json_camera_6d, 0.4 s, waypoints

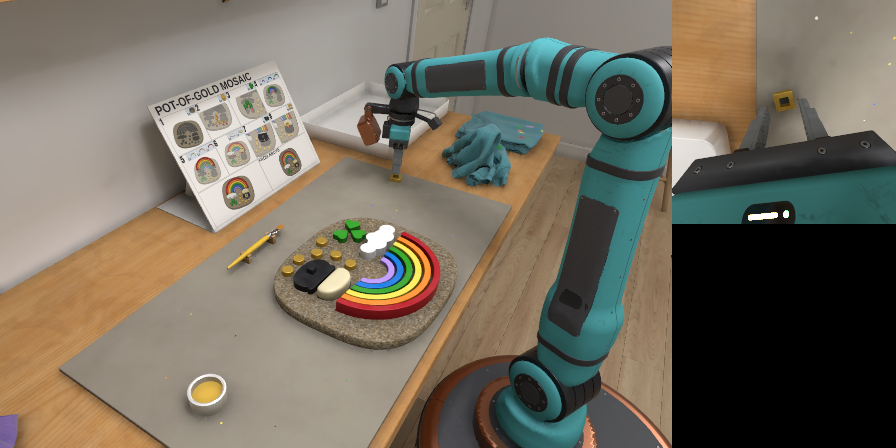R 161 -155 1280, -3 83 56, -20 54 -81, 42. Camera 645, 2 -82 -57
{"arm": {"position": [0.161, -0.155, 1.280], "rotation": [0.980, 0.133, -0.151, -0.199, 0.545, -0.814], "gripper": 0.042}}

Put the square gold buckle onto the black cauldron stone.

{"arm": {"position": [0.160, -0.133, 1.296], "rotation": [0.980, 0.132, -0.151, -0.199, 0.545, -0.815], "gripper": 0.042}}
